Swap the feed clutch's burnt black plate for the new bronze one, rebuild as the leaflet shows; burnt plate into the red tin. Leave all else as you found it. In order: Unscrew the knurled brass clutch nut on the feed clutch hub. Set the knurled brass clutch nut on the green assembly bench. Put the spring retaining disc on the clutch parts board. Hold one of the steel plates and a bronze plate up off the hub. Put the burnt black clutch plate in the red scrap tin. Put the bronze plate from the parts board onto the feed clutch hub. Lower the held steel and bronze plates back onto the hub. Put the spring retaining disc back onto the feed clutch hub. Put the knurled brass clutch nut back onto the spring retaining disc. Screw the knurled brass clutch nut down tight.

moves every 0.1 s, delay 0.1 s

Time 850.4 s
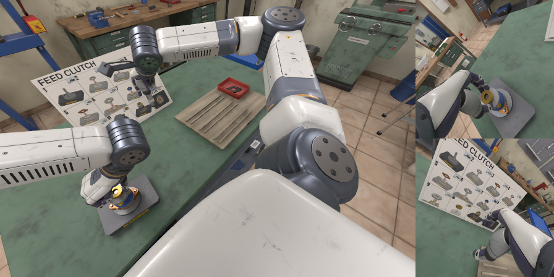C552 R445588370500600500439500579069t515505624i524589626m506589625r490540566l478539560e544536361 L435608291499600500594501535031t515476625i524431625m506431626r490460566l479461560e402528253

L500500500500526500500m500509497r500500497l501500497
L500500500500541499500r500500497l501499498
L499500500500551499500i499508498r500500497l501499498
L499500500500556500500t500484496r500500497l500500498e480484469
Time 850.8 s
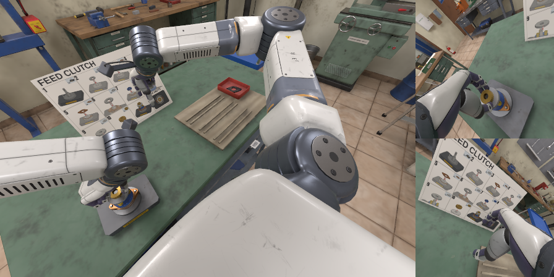C552 R445588370500600500439500579069t515505624i524589626m506589625r490540566l478539560e543536361 L435608291500600500600500503028t515475624i524431625m506431625r490460562l479460556e400526250

L500500501500557500500
L500500501500557500500r500499497l500500498e474489455
L500500500500558499500
L500500500500558499500e476495447
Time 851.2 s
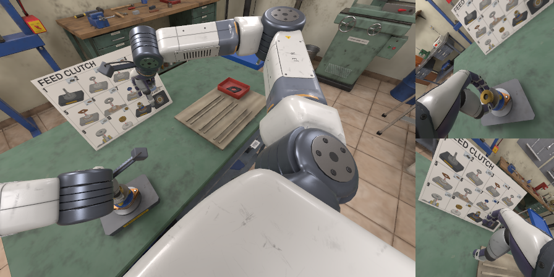C552 R445588370500600500439500579069t515505624i524589626m506589625r490540566l478539560e544536361 L435608292500600499572500430028t515475624i524432625m506432625r490460559l479460554e390521236

L500500500500557500500t501483496i499507499m500508498r499499498l500499498
L500500500500554500500e494485465
L501501500500550499500e508471482
L501500500500541499500m500508497r500498499l500499500
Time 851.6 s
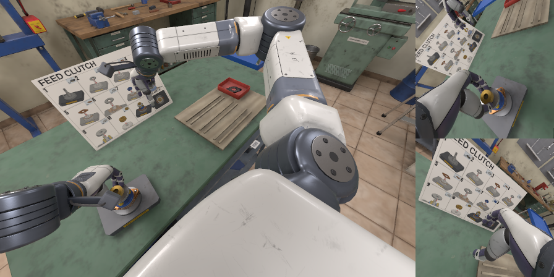C552 R445588370500600500439500579069t515505624i524589626m506589625r490540566l478539560e544536361 L435608291499600499500499400028t515475624i524431625m506432625r490458556l478459551e384518218

L501500501500525499500
L501500501500513499500
L501500500500508499500
L501500500500507500500
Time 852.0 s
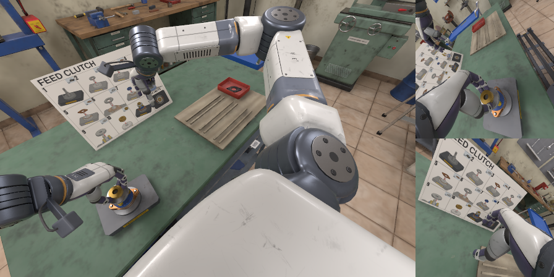C552 R445588370500600500439500579069t515505624i524589626m506589625r490540566l478539560e544536361 L435608291500600500459500409028t515475624i523432625m506432625r490457556l478458551e394502220

L500499502501507500500
L500499503501507500500e520484514
L500500501500508500500e513491510
L501500501499508500500e505498505
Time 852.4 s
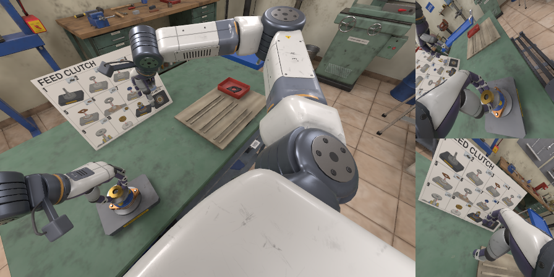C552 R445588370500600500439499579069t515505624i524589626m506589625r490540566l478539560e543536361 L435608292500600501449501414029t516476624i523432625m506432625r490457556l478458551e401496225

L501500501499508500500e499502501
L500500500500508500500t499482495
L500500500500508500500
L500500500500508500500
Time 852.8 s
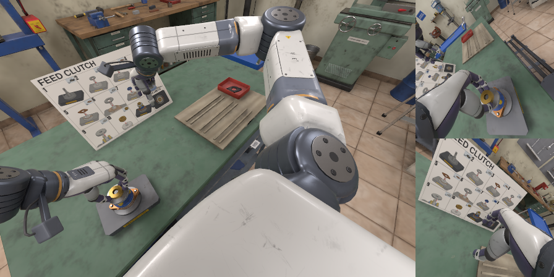C552 R445588370500600500439500579069t515505625i524589626m506589625r490540566l478539560e544536361 L435608291500600500441500419028t515476624i523432625m506432625r490457556l478458551e401496225

L500500501500508500500
L500500501500509500500
L501500501500523500500e494509505
L502500501500542500500e484523507
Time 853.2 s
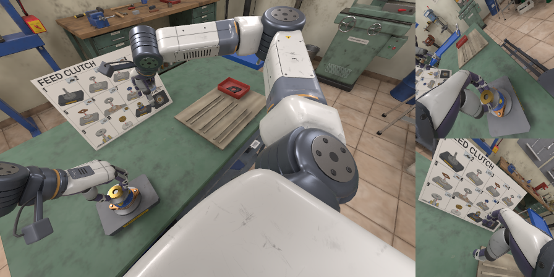C552 R445588370500600500439500579069t515505624i524589626m506589625r490540566l478539560e544536361 L435608291500600500432500427028t514475624i523432625m506432625r490457556l478458551e402497227

L501500501500555499500e477537510
L501500501499557500500e476547514
L500500501499550500500e479548514
L500500501500538500500t500485496i499505498m500505498e485541512
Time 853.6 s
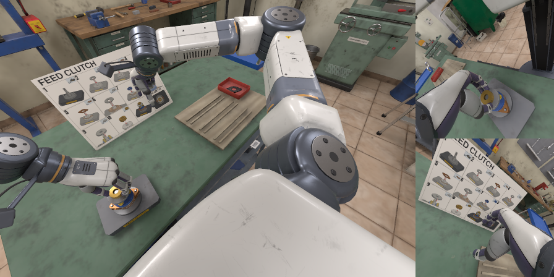C552 R445588370500600500439500579069t515505624i524589626m506589625r490540566l478539560e544536361 L436608291500600500401500486029t514476624i523433625m506433625r490457556l478458551e394510231

L500500501500514500500t500494499i500502499m500502499e490523502
L501500501500487500500t500501500i500499500m500499500
L501500501500464500500t499503500i500498500m500498500
L501500500501450500500t500505500i499496500m500496500
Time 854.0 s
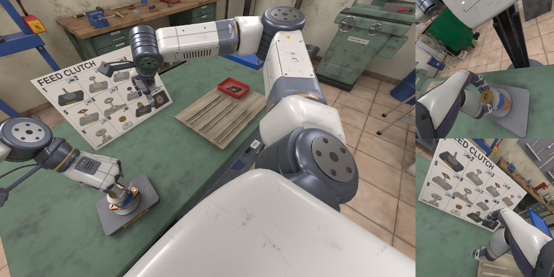C552 R445588370500600500439500579069t515505624i524589626m506589625r490540566l478539560e544536361 L435608291500600499400500509031t515477624i524431625m506431625r490457556l478458551e389520231

L500499499501444500500t501505500i500495500m500495500r500502504l501502502
L501499499501442500500t501503500l500501503
L501499500500442500500t501500500r500502507l501502505
L501499501500442500500m500499500l500501504
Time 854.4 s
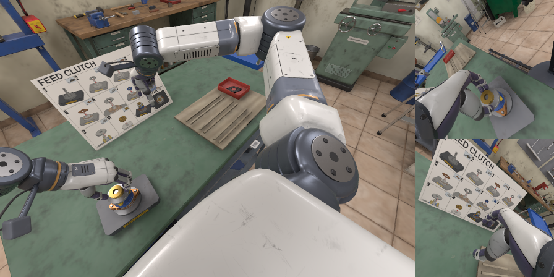C552 R445588370500600500439500579069t515505624i524589626m506589625r490540566l478539560e544536361 L436608292500600500420499440041t515482624i524426625m506426625r490459559l478459553e391507222

L500499501501450500500r500500504e542463518
L499500500501460501500r500500502l500500502
L498501499500467501500r500500502
L499501499500467501500l500500502
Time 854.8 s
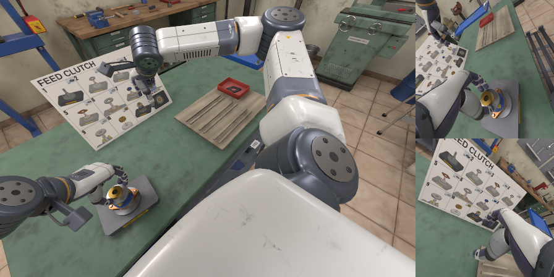C552 R445588370500600500439500579069t515505624i524589626m506589625r490540566l478539560e543536361 L435608292500600500479500402041t515481624i524426625m506425625r490459564l478460557e407492228

L500500500500460500500r500500502e536489522
L501499501500453500500l501500501e528496522
L501500501500448501500e512508522
L500501500500446501500e493521522
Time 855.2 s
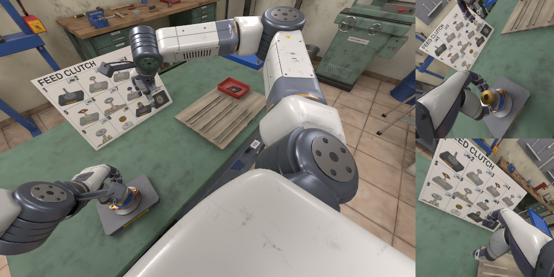C552 R445588370500600500439500579069t515505624i524589626m506589625r490540566l478539560e543536361 L435608292500600501543500410041t515481624i524426625m506425625r490459566l479460559e420489238

L500501499500445500500e478536523
L500501499499443499500e469549525
L501501500499443499500e468561526
L501501501499443500500t500497500i500503500m500503500e469568524
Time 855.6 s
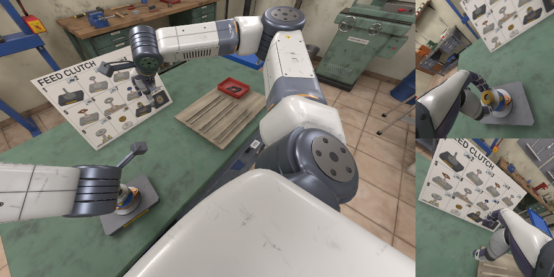C552 R445588370500600500439500579069t515505624i524589626m506589625r490540566l478539560e544536361 L435608292500600501590501457041t515481624i524426625m506425625r490459566l479460559e413500245

L501501501500450500500t500495500i500504500m500504500e475566518
L500501501500459500500i500504500m500504500e481557511
L500501501500475500500t500496500i500504500m500504500e489539506
L500501501500489500500t500496500i500504500m500504500
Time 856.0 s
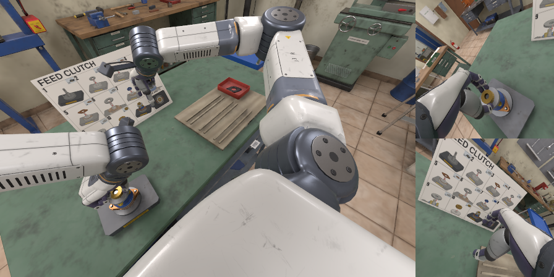C552 R445588370500600500439500579069t515505624i524589626m506589625r490540566l478539560e544536361 L435608291499600500597501526033t515477624i524429625m506429625r490459566l479460559e403525252

Lt500501500i500499500m500505500
Lt501495499i499502499m500502499r500500499
Lt502488497i499505499m500504498r500500497l500500498
L500501501500503499500t502483496i499508498m500506497
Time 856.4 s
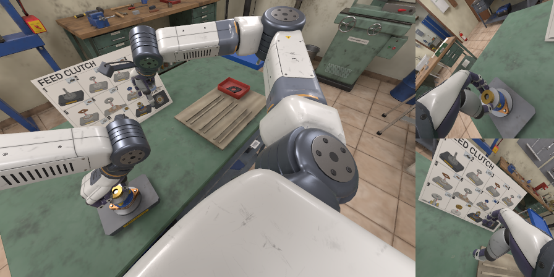C552 R445588370500600500439500579069t515505624i524589626m506589625r490540566l478539560e543536361 L435608291499600500594501535032t515477624i524430625m506431626r490459566l479460559e401530253

L500500500500510500500t502485497r500500497l500500497
L500500500500519500500t502485497i499508499m500508498r500500497
L500500500500529500500t501485496r500500497l501499498
L499500501500537500500t501484496i499509498r500500497l501499498
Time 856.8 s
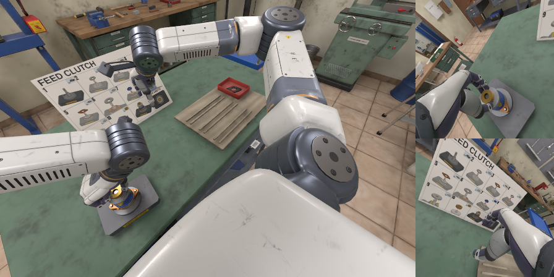C552 R445588370500600500439500579069t515505624i524589626m506589625r490540566l478539560e544536361 L435608291499600500598501522029t516475624i524430625m506431625r490459562l479460556e401529252

L499500501500543500500
L500500501500545499500t501483495m500508497r500500497l500500498e485487475
L500500501500546499500l500500498
L500500501500546500500t501482495r500499497l500500498
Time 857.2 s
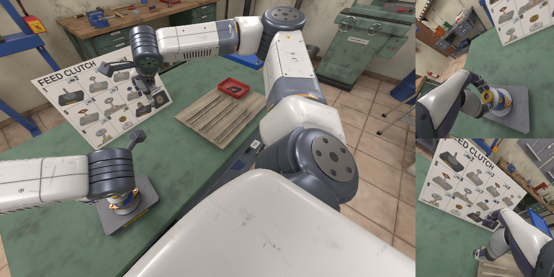C552 R445588370500600500439500579069t515505624i524589626m506589625r490540566l478539560e544536361 L435608292500600499594500466029t515475624i524431625m506432625r490459559l479459554e395524245

L500500501500546500500t502481495l500499498e479494462
L500500501500545500500m500508497
L500500501500545499500t502479494i499509498m500509497r499499499e482495458
L500500501500545499500t502478494i499510498
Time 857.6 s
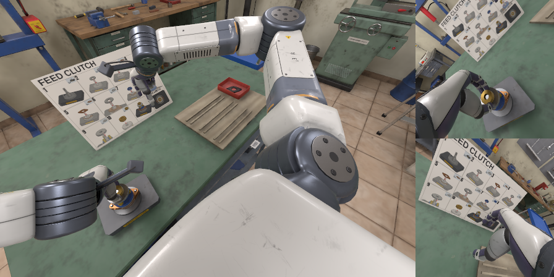C552 R445588370500600500439500579069t515505624i524589626m506589625r490540566l478539560e544536361 L435608292499600499554500416028t515475624i524432625m506432625r490459557l479459551e387522230

L501500500500546499500r499498499e491491465
L501501500500545499500
L501501500500541499500e509473490
L502501500500537499500
